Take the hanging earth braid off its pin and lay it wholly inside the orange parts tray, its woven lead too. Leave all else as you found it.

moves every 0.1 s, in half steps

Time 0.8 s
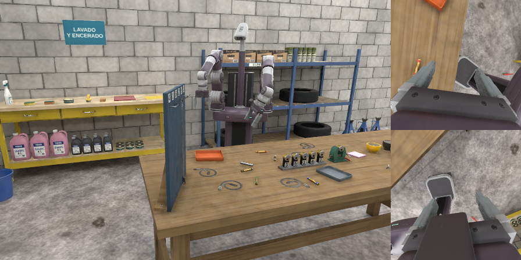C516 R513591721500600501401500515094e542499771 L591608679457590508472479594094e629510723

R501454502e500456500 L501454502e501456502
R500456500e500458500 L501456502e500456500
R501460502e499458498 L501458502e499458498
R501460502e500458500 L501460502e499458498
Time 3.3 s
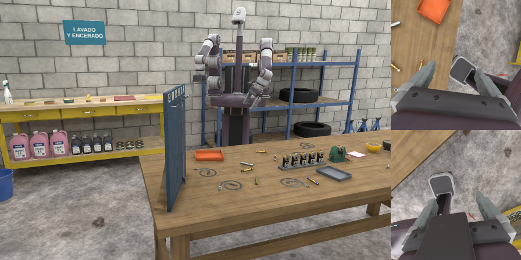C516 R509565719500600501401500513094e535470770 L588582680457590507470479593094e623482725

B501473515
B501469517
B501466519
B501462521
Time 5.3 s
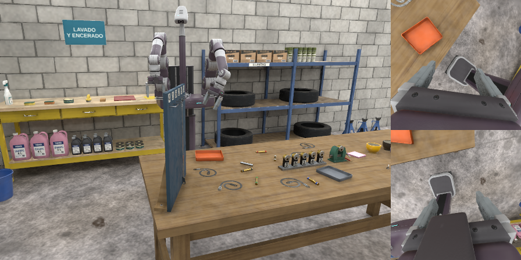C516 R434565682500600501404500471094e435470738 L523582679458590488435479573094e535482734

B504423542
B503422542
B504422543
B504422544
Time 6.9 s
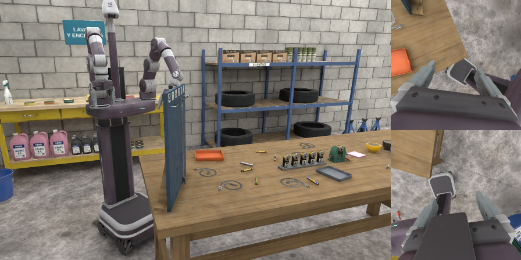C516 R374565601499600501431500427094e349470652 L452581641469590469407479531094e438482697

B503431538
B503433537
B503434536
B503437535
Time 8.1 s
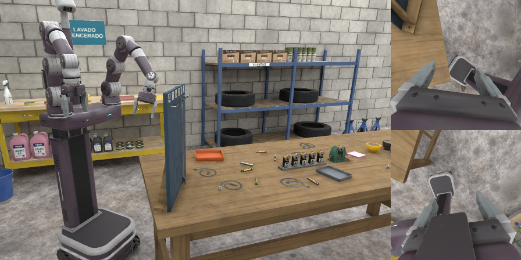C516 R361565546499600501454500411094e322470589 L425582607479590462402479504094e396482656

B501463521
B501466519
B501470517
B501473515
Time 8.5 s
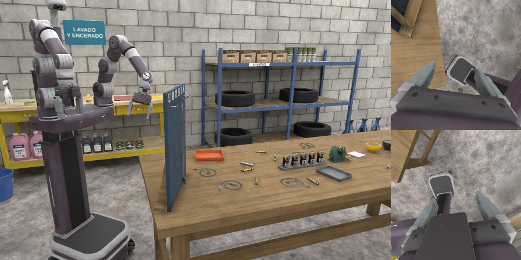C516 R360565535499600501459500409094e319470576 L421582599481590461402479498094e389482647

B501477513
B500480511
B500484509
B500488507
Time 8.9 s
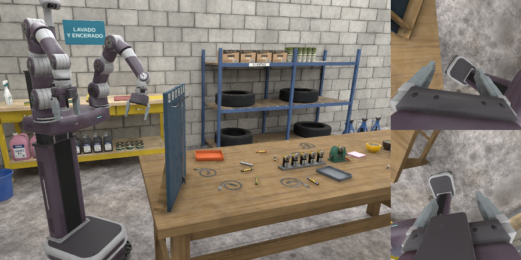C516 R360565529499600501462500407094e318470568 L419582595482590460402479495094e385482641

B500492504
B500495502
hold
hold
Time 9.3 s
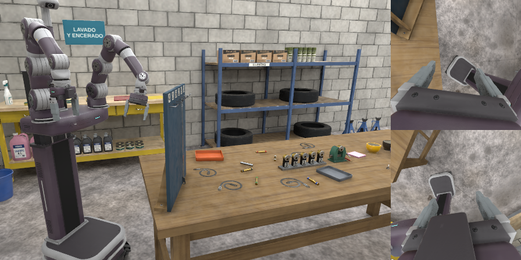C516 R360565526499600501463500407094e317470565 L418582593483590460402479494094e384482640

hold
hold
B500497502
B500493505
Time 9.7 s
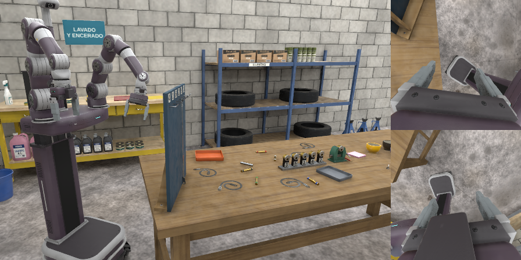C516 R360565527499600500463500407094e317470565 L418582593483590460402479494094e383482639

B500489507
B500485509
B499481512
B499477515
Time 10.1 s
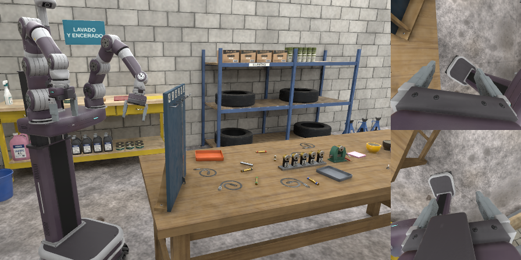C516 R360565522499600500466500406094e316470560 L416582591484590459403479492094e381482636

B500474517
B500470519
B500466522
B500463524
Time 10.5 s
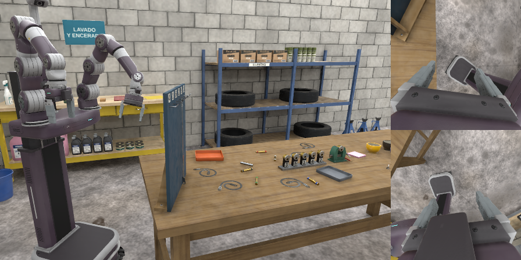C516 R361565513499600500471500404094e315470548 L413582585486590458403479486094e375482628

B500459526
B499456528
B499453531
B500450533
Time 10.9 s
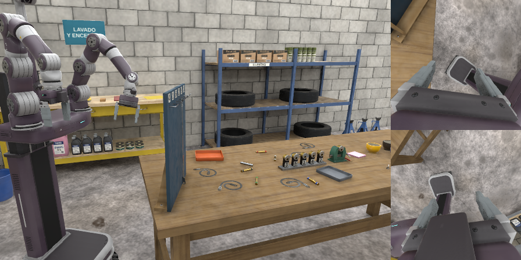C516 R363565500499600500479500402094e315470532 L409582576490590457405479478094e368482616

B501446535
B500444536
B500441538
B500438540
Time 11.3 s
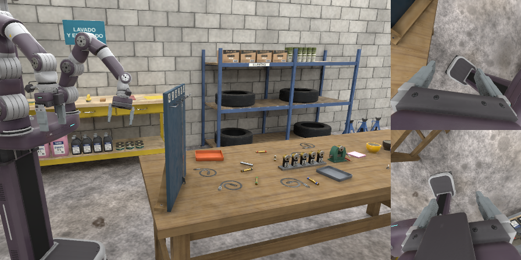C516 R366565486499600500488500401094e316470510 L405582566494590457407479470094e360482599

B501436541
B501434542
B501431544
B501429546
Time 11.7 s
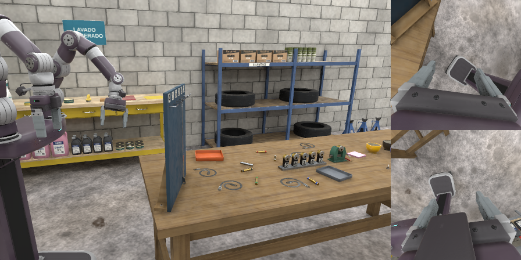C516 R374565465499600500502500400094e320470485 L402581549500590456412479457094e353482579

B501428547
B501427547
B501425548
B501424549
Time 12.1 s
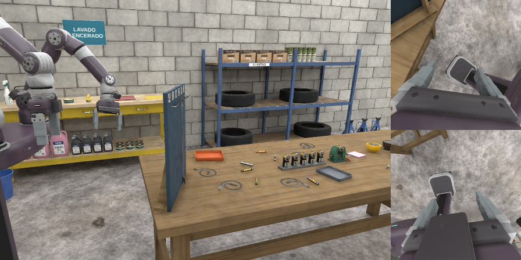C516 R384565446499600500516500401094e328470457 L400581533506590456419479445094e348482555

B501423550
B501422550
B502422551
B502422551
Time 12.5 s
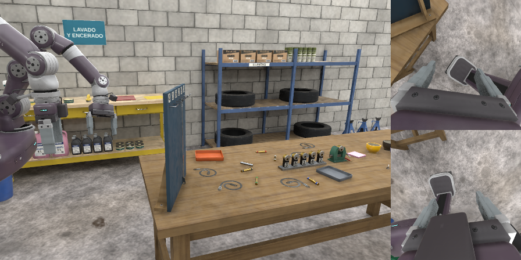C516 R399565427499600500530500405094e341470430 L401581515512590458428479434094e346482530

B501421551
B501420551
B501421551
B502422550
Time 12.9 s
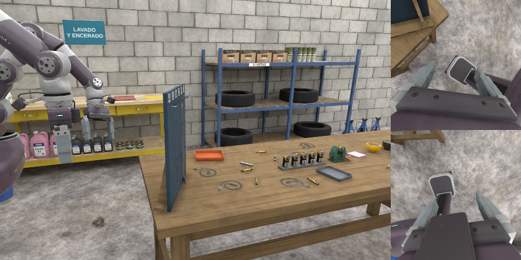C516 R416565410499600500544500410094e359470405 L405581498518590460439479424094e348482504

B501422550
B501423550
B501424549
B502425548
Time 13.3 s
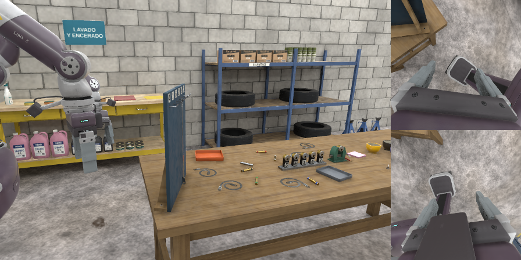C516 R434565396499600500557500418094e379470383 L411581481524590463450479416094e354482479

B501426548
B501428547
B501430545
B501432544
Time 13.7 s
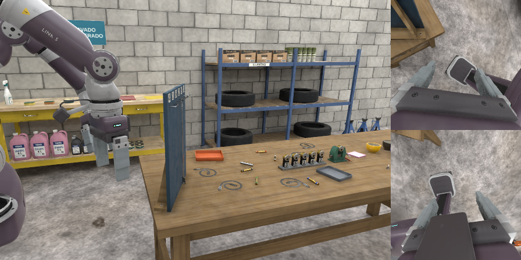C516 R454565385499600499567500426094e401470365 L419581467529590467462479410094e363482457

B501433543
B501436541
B500439540
B500441538
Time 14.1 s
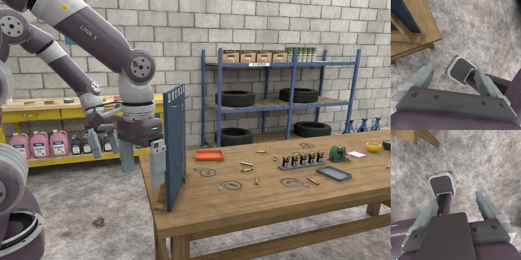C516 R473565379499600499576500435094e422470352 L428581455532590471473479406094e373482438

B500443536
B500446534
B500450533
B500453531
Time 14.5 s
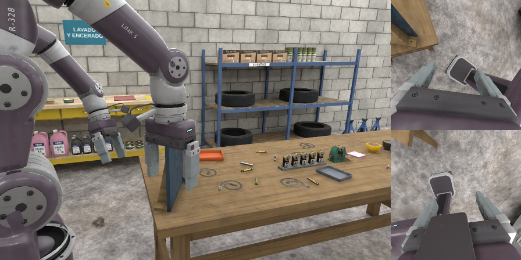C516 R489565374499600499582500443094e441470342 L437581446535590474483479404094e384482424

B500456529
B500459526
B500463524
B500466522
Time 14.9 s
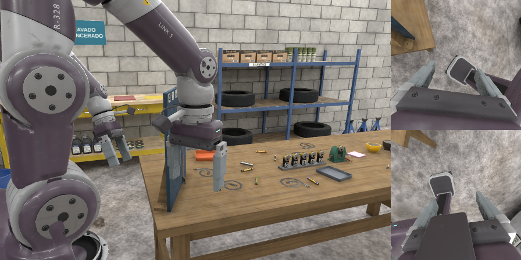C516 R501565373499600499586500450094e456470337 L444582440537590477491479403094e392482414

B500470519
B500474517
B499478515
B499481512
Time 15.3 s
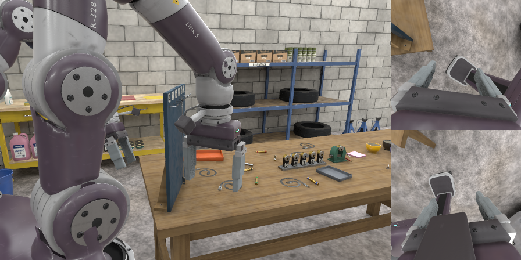C516 R509565372499600499589500454094e466470334 L448582436538590479496479402094e399482407

B500485509
B500489507
B500493505
hold
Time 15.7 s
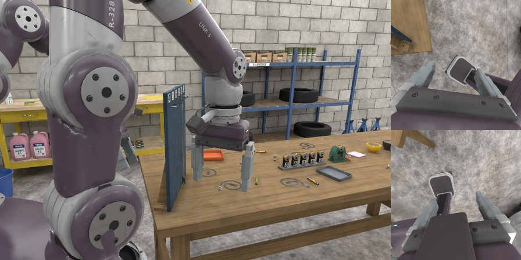C516 R513565372499600499590500456094e470470333 L451582435539590480498479402094e402482404

hold
hold
B500499501
B501496503
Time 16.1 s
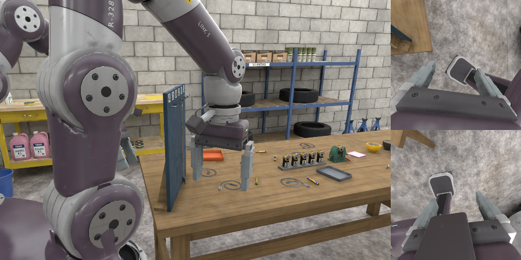C516 R512565372500600499590500456094e471470333 L450582435539590480498479402094e402482404

B502493505
B502488508
B503484512
B505479515
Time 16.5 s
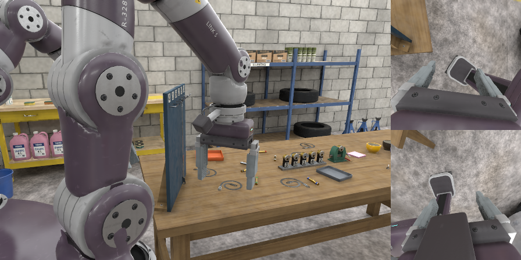C516 R516565373500600499591500458094e475470333 L452582435540590481500479402094e405482403

B506475518
B506471521
B507467524
B509463527
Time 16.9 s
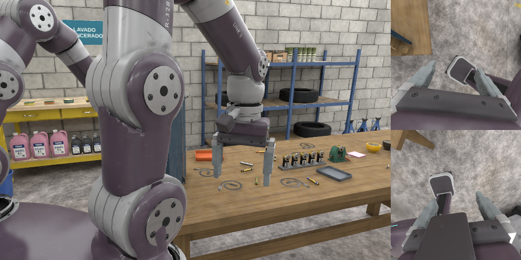C516 R525565376500600499593500464094e487470334 L458582434541590483506479402094e412482399

B510459530
B510456532
B511453535
B512449537
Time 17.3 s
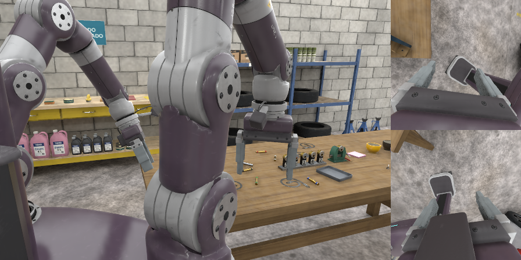C516 R538565381500600499596500471094e505470336 L466582433542590486514479403094e425482395

B513445540
B514443542
B515440544
B516437545
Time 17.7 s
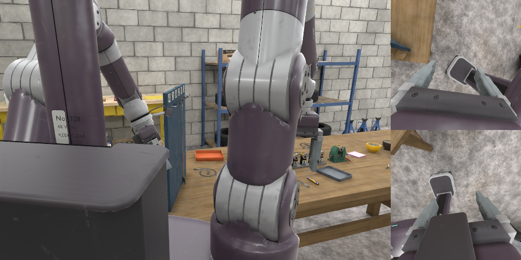C516 R555565391500600499599500483094e528470342 L477581434543590492525479406094e441482391

B516435547
B517433549
B518431551
B518430552
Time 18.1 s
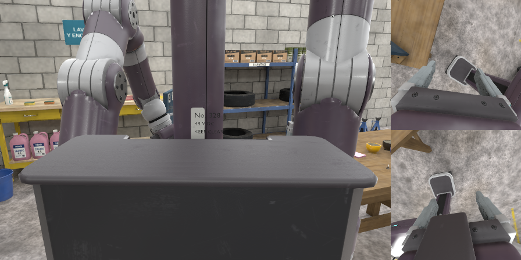C516 R576565406500600499600500499094e555470353 L493581437544590499540479411094e462482389

B518428553
B519426554
B519425555
B519425555
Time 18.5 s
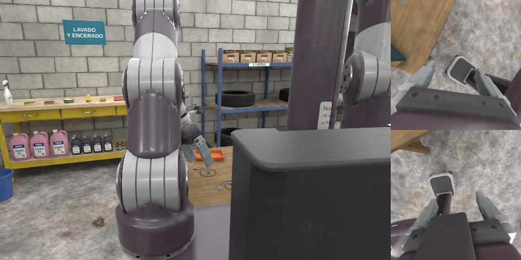C516 R592565422500600499599500512094e581470369 L505581441544590505552479417094e484482390

B520425555
B520424556
B520424556
B519424555
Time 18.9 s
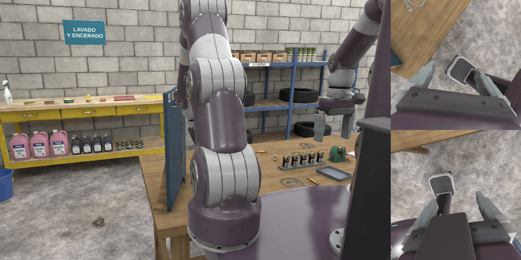C516 R609565447500600499595500530094e606470390 L521581450542590512566479428094e507482394

B520425555
B519426555
B519426554
B518427553
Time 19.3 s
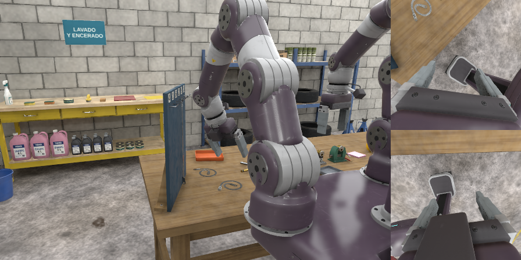C516 R621565471500600499589500545094e627470414 L533581459540590519577479440094e528482402

B518429552
B518431551
B518432550
B517434548
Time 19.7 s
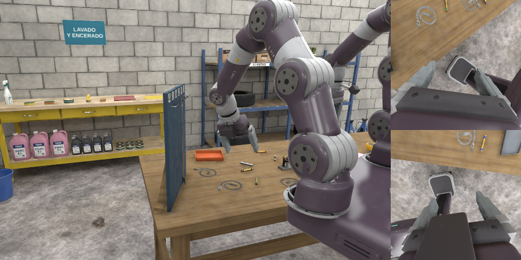C516 R628565492500600499582500557094e642470439 L542581469537590524584479450094e546482413

B516437546
B515440544
B514442543
B513445541
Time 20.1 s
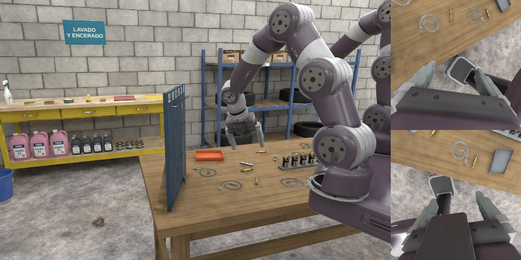C516 R631565517501600499573500568094e653470463 L550582481533590529591479463094e561482425

B512448538
B512451535
B511455533
B510459531
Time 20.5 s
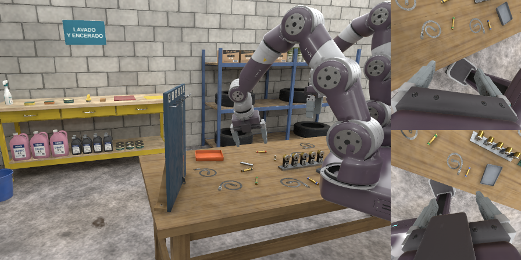C516 R632565534501600499565500576094e659470483 L555581490529590532594479473094e572482435

B509462528
B508466525
B507470522
B505474519
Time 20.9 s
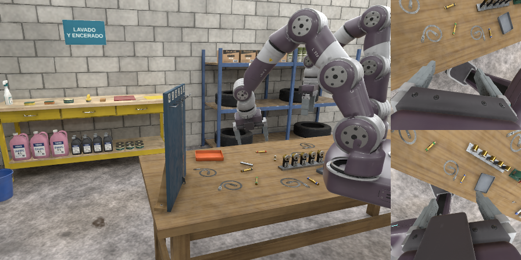C516 R631565547501600499560500580094e662470498 L558582497527590534596479480094e579482443

B504478516
B504482513
B503487509
B502491506
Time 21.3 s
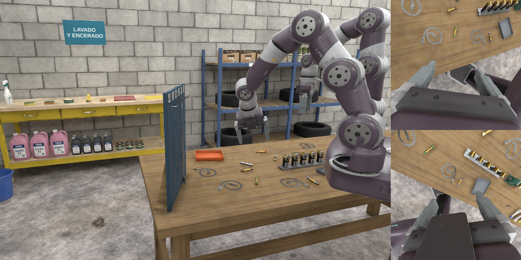C516 R631565553501600499557500582094e663470506 L559581500526590535596479484094e582482448

hold
hold
hold
L497494505504498505500
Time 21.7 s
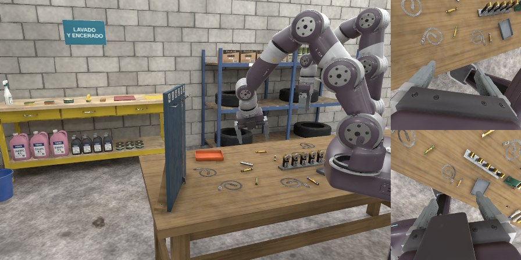C516 R630565554501600499556500583094e663470507 L559582501525590536597479485094e583482448

L493490520507494507497
L486484537512490514500
L481480548518486520497
L476472552520484524500
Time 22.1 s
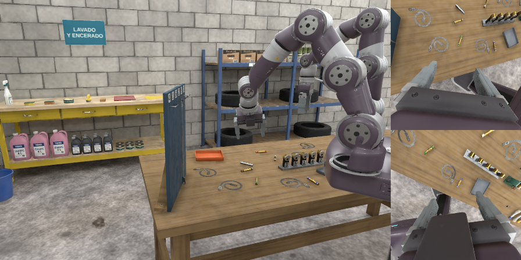C516 R630565554501600499556500583094e663470507 L556579508514589544599489490088e585481448

L476468552520482524497
L473464552522480525500
L471460553523480523500
L470456550523480523500
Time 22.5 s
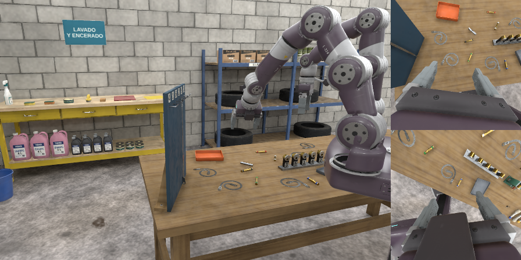C516 R630565554501600499556500583094e663470507 L551572519493582557600506503085e590479448

L470454547523478523495
L470452543521476522500
L468448539521476522497
L467446533520474521500
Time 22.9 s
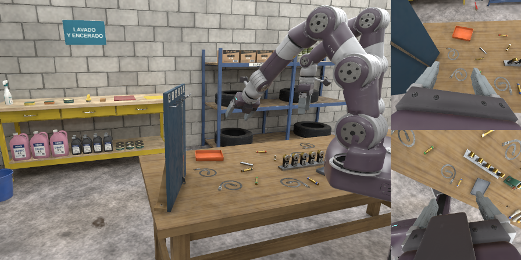C516 R630565554501600499556500583094e663470507 L544563529471570566596520521077e594480448

L467446530520474521496
L467446526518474520500
L468446521517472517497
Re502500501 L467448516519470515500e522560486
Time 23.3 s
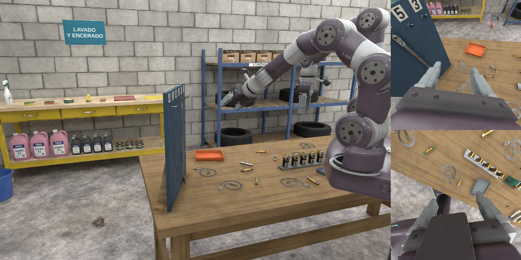C516 R630565554501600499556500583094e663470507 L537552535451557566587528541070e600489445

Re502500501 L464448514519470515497e512546496
L460448511518470513500e503528510
Re501502498 L460450509519468511496e500520514
L461452504518468510500e496514519
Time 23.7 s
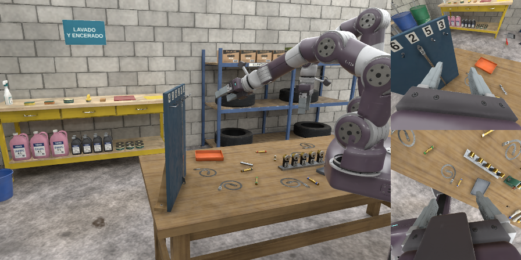C516 R630565554501600499556500583094e663471506 L529543537433544559573528563063e601496446

L460454499516466509497e493508524
L456460496517466504500e490508528
L456466493516466501496e489510529
L455472491514466500500e485510531
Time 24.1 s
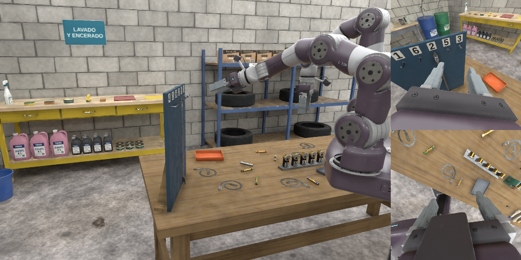C516 R630565554501600499556500583094e663470507 L520535537419536546555522581056e599497451

L456476489514466498496
L458484487513466492500
L458492487512466489496
L459498486511468488500
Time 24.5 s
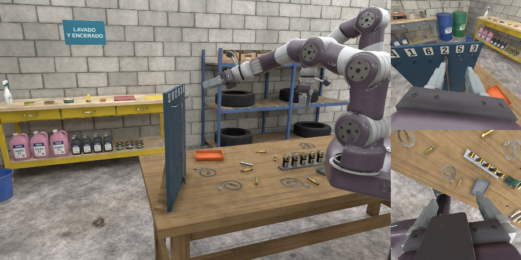C516 R630565554501600499556500583094e663470507 L511532535412538528535511593048e595499459

L463504486509470484496
L469508488508472481500
L475510490507476480500
L483510493506482485500
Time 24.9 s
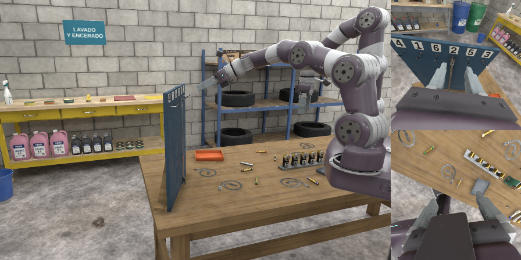C516 R630565554501600499556500583094e663470507 L504534533413548513516503599044e589501466

L489506495505488489500
L495502497502494494500
hold
hold
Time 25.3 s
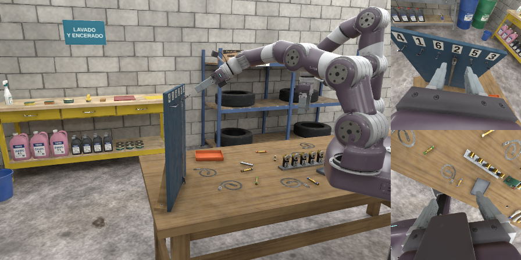C516 R630565554501600499556500583094e663470507 L503535533416553509511500599044e587502469

hold
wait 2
L502498494
L502496494
hold
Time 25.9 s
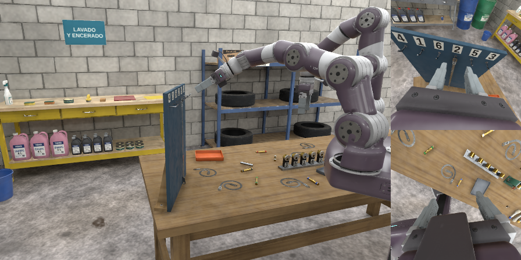C516 R630565554501600499556500583094e663470507 L503535533416553509511500599044e587502468

hold
hold
L494510498500502500495
L482522497
L471540497500504500500
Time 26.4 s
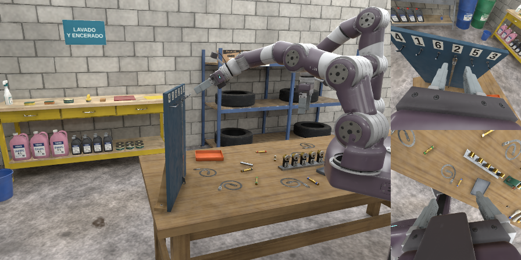C516 R630565554501600499556500583094e663470507 L501537533416553510512500599039e586503469

L461548497500506500500
L458548497
L461538500
L467528501502502501500
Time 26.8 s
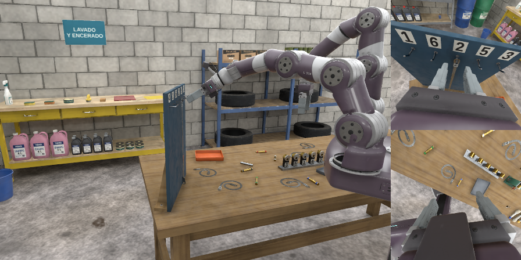C516 R630565554501600499556500583094e663470507 L492547533416553511514501599039e580508470

L470520501
L473512500
L477508501
L486502500
